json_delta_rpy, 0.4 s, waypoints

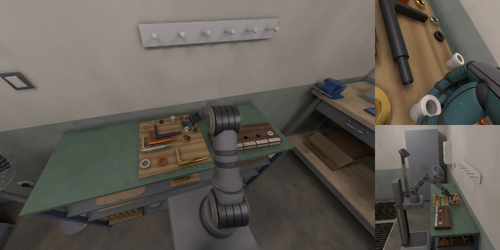R 564 -3 45, 0 0 -100, 83 56 0, 28, tips 13 16 105, 18 57 105, 3 57 105. Base. Camera 17 138 688, 65 -18 -73, -26 -97 0

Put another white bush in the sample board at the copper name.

{"arm": {"position": {"x": -0.2, "y": -0.2, "z": 6.4}, "grip": 0.13, "thumb": {"thumb_x": 1.0, "thumb_y": 18.7, "thumb_z": -4.7}, "index": {"index_x": 0.0, "index_y": -8.2, "index_z": -3.1}, "middle": {"middle_x": 0.0, "middle_y": -4.1, "middle_z": -2.1}}, "base": {"forward": 0.0, "left": -0.1, "turn_left": 0.0}}
